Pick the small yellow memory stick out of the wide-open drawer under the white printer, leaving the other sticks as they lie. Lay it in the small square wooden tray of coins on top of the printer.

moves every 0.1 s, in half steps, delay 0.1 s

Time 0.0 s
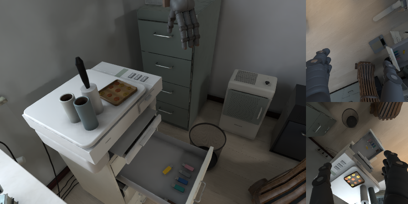C540 R518562417500600500539500408126t500425645i523574647m500574647r477574647e584479466 L530589225500600500461500592126t500576645i523426647m500426647r477426647e605558256

hold
Ri500503499r500503499
Ri500511495r500511495
Ri500517491r500517491
Ri500519489r500519489
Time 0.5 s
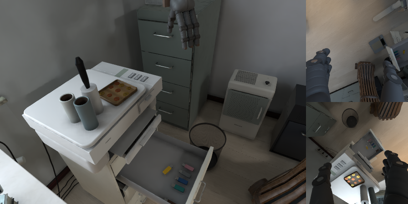C540 R518562417500600500539500408126t500425645i523577646m500574647r477577646e584479466 L530589225500600500461500592126t500576645i523426647m500426647r477426647e605558256

Ri500514491r500514491
Ri500512491r500512491
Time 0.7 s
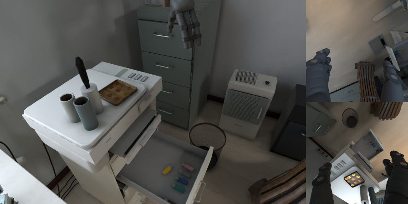C540 R518562417500600500539500408126t500425645i523588640m500574647r477588640e584479466 L530589225500600500461500592126t500576645i523426647m500426647r477426647e605558256

Ri500509493r500509493
hold
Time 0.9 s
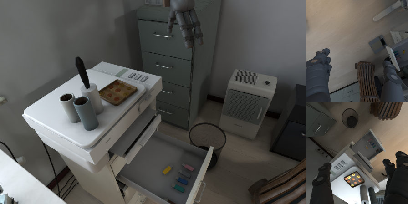C540 R518562417500600500539500408126t500424645i523595635m500574647r477595635e584479466 L530589225500600500461500592126t500576645i523426647m500426647r477426647e605558256

Rt500501500i500504497m500499500r500504497
R498510497497508500500t500509500m500491500
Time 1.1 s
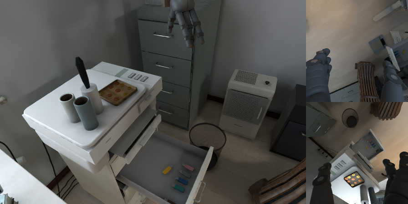C540 R518562417500600500539500408126t500424645i523600631m500574647r477600631e584479466 L530589225500600500461500592126t500576645i523426647m500426647r477426647e605558256

R493528490490520497500t500512500m500488500
R491540487487528495500t500511500m500489500 L500498500
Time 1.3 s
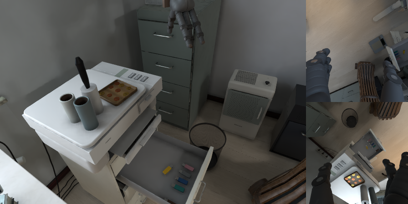C540 R517563416500600499536499407126t500426645i523602629m500571647r477602629e583478465 L530589225500600500461500592126t500576645i523426647m500426647r477426647e605558256

R491544484485532496500t500509499m500490499
R491546484485532496500t500508499m500489499
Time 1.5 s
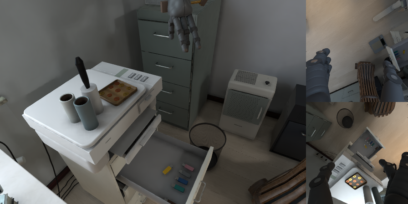C540 R516567415502600494526494404110t500435645i523603629m500562647r477603629e581479464 L530589225500600500461500592126t500576645i523426647m500426647r477426647e605558256

R493546483484532494500t500507500m500489500
R494546482485534493500t500506500m500488500
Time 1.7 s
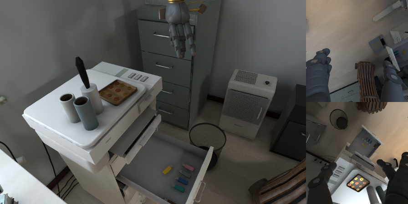C540 R516571413502599489517489402103t500438645i523603629m500558647r477603629e579480463 L530589225500600500461500592126t500576645i523426647m500426647r477426647e605558256

R496546483485534493500t500507500m500487495
R496546483484532494500t500508500m500488492
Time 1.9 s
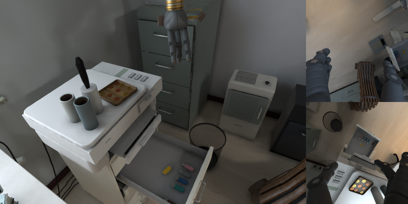C540 R515578411503598482501482402090t500442645i523603629m500550647r477603629e577480462 L530588225500600500461500592126t500576645i523426647m500426647r477426647e605558256

R497546485484532494500t500509500m500487485
R498546487484532492500t500509499m500489488
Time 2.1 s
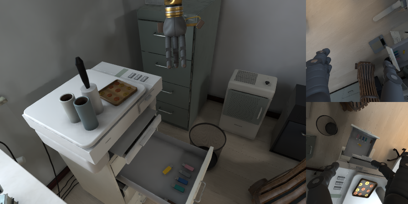C540 R514583409503597476488476404077t500446645i523603629m500540643r477603629e575482461 L530589225500600500461500592126t500576645i523426647m500426647r477426647e605558256

R500546486484532492500t500509496m500491492
R501546487485532493500t500509493m500497497
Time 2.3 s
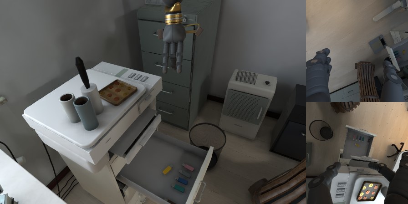C540 R514588407502595470475471407065t500450645i523603629m500533634r477603629e573483460 L530588225500600500461500592126t500576645i523426647m500426647r477426647e605558256

R504546488484532494500t500509489m500497499
R506544488483532493500t500513487
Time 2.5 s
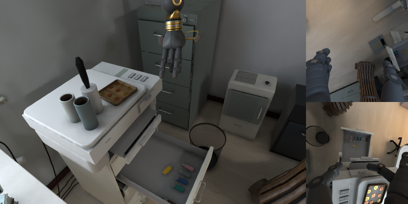C540 R514593406501593464463467413055t500456642i523603629m500529631r477603629e572485459 L530589225500600500461500592126t500576645i523426647m500426647r477426647e605558256

R507544490483532493500t500511490m500499500
R509544491484532494500t500506500i500498502m500492498r500498502
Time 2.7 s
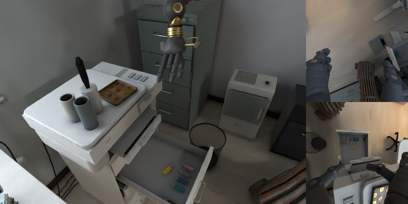C540 R514598404499591458452463421047t500463635i523603629m500528631r477603629e571488459 L530589225500600500461500592126t500576645i523426647m500426647r477426647e605558256

R510544493484532494500t500495503i500500499m500499500r500500499
R514544495484534494500t500499498m500501500
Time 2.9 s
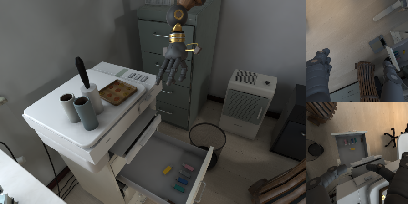C540 R515603403495588453442459430040t500469630i523602629m500527630r477602629e570491460 L530589225500600500461500592126t500576645i523426647m500426647r477426647e605558256

R518542497484534494500t500501497
R522540497482532496500t500503496i500502498r500502498
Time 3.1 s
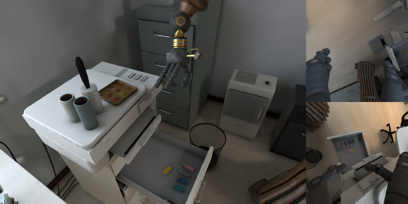C540 R516608402491585448432457440041t500466633i523601631m500525630r477601631e570494461 L530589225500600500461500592126t500576645i523426647m500426647r477426647e605558256

R525538497483532497500t500503498
R527536500484532499500t500502499
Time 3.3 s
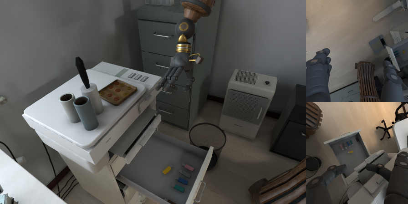C540 R518613402486582444425454452041t500468630i523599632m500527630r477599632e572498463 L530589225500600500461500592126t500576645i523426647m500426647r477426647e605558256

R531534502486532500500i500503498r500503498
R536532502488534501500t500501500
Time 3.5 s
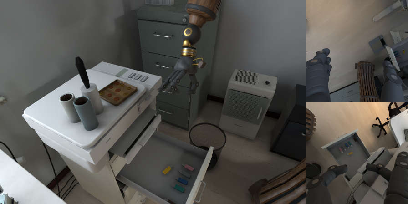C540 R521617402479578442419452465040t500470629i523599632m500528630r477599632e575502466 L530589225500600500461500592126t500576645i523426647m500426647r477426647e605558256

R537528501490534503500i500504497r500504497
R539526499490536503500i500502498r500502498
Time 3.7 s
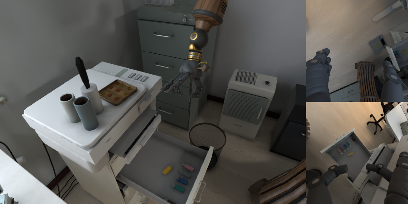C540 R525620402471576441416451478040t500470629i523600631m500528630r477600631e580508470 L530589225500600500461500592126t500576645i523426647m500426647r477426647e605558256

R540526498493536500500e587576539
R541528495496536498500e601590531
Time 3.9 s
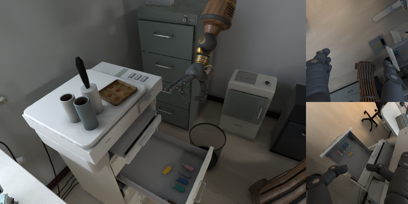C540 R529623402463573443414449492040t500470629i523602629m500528630r477602629e589515475 L530589225500600500461500592126t500576645i523426647m500426647r477426647e605558256

R546536492497540492500i500502498r500502498
R541538488499538488500i500503497r500503497
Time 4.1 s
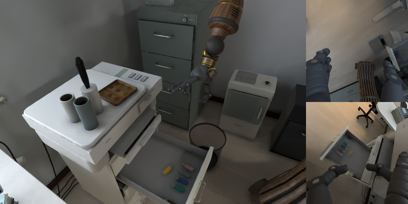C540 R532626402456572447414450503040t500470629i523600631m500528630r477600631e598523478 L530589225500600500461500592126t500576645i523426647m500426647r477426647e605558256

R528536487501534487500
R520536483500534486500
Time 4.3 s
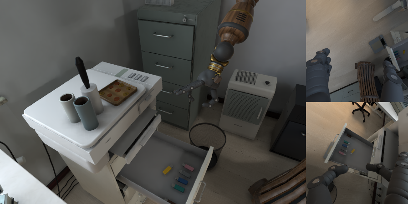C540 R536630401452574453413454517040t500470629i523600631m500528630r477600631e612537479 L530588225500600500461500592126t500576645i523426647m500426647r477426647e605558256

R512538482498534484500
R505540479497532482500
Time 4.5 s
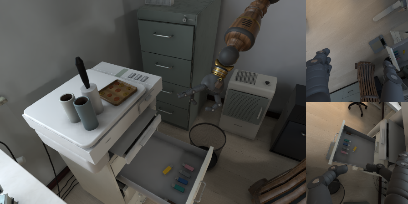C540 R538633400450576458413457525040t500470629i523600631m500528630r477600631e622549475 L530588225500600500461500592126t500576645i523426647m500426647r477426647e605558256

R499540478497532482500
R494540475497532482500
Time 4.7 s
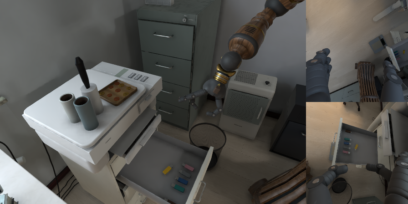C540 R539639397451579464415465539040t500470629i523600631m500528630r477600631e629561469 L530589225500600500461500592126t500576645i523426647m500426647r477426647e605558256

R489540474497532482500
R483540473497532482500
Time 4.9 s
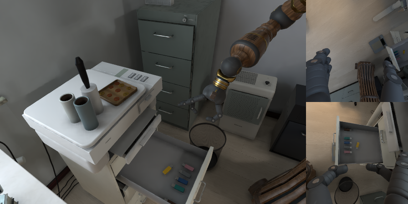C540 R539644394452582469418471550040t500470629i523600631m500528630r477600631e633571461 L530588225500600500461500592126t500576645i523426647m500426647r477426647e605558256

R479542471494532482500
R477542467494532482500
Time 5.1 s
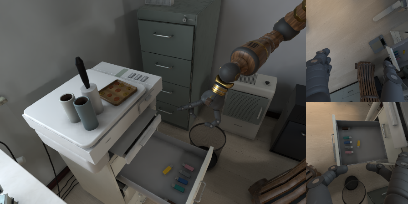C540 R537648391454585474423477560040t500470629i523600631m500528630r477600631e635580451 L530588225500600500461500592126t500576645i523426647m500426647r477426647e605558256

R474542467497532482500
R468542466498532484500
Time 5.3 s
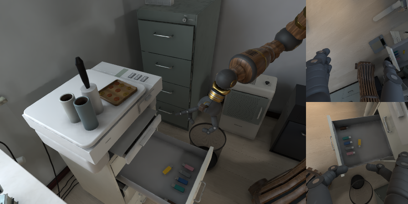C540 R534653388457587477430484569040t500470629i523600631m500528630r477600631e634587442 L530589225500600500461500592126t500576645i523426647m500426647r477426647e605558256

R463542462498534484500
R461542462498534484500
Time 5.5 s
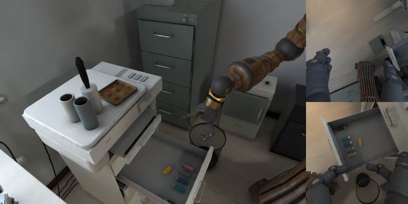C540 R531658384460590481438489578040t500470629i523600631m500528630r477600631e631592432 L530588225500600500461500592126t500576645i523426647m500426647r477426647e605558256

R455542461498534484500
R451542462501534484500
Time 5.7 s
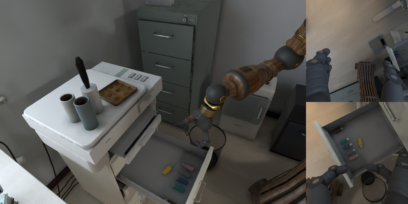C540 R527663380464592485448493585040t500470629i523600631m500528630r477600631e626596422 L530589225500600500461500592126t500576645i523426647m500426647r477426647e605558256

R446538465502532486500
R445534471503530490500
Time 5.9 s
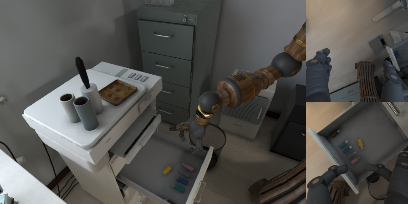C540 R521668376468594490460496591040t500470629i523600631m500528630r477600631e619598412 L530588225500600500461500592126t500576645i523426647m500426647r477426647e605558256

R448528478505528494500
R457520484507522495500
